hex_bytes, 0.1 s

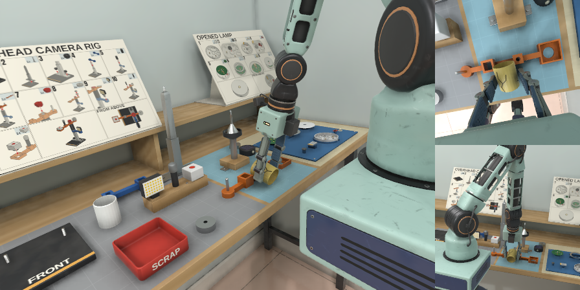R 103 335 682, -18 97 17, 70 1 72, 57. Base. Camera 1227, -3 35 94, 100 9 0

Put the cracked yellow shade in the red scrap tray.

800800800800800800A56800800800
